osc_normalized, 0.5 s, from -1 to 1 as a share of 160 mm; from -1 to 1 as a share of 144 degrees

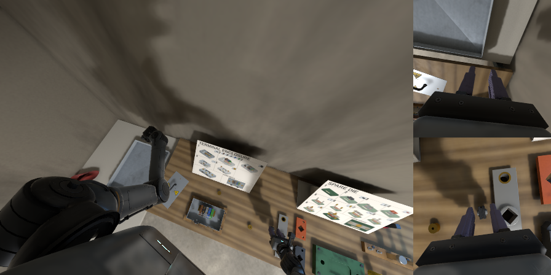R 314 -383 41, 47 17 -87, 35 -94 0, 36. L 334 487 114, 6 -4 -100, 96 27 5, 32. Base. Camera 210 35 1018, 35 24 -90, 57 -82 0

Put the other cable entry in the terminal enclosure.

[0.000, 0.006, -0.102, 0.002, 0.000, 0.000, 0.24, 0.000, 0.000, 0.000, 0.000, 0.000, 0.000, 0.32, 0.000, 0.000, 0.000]
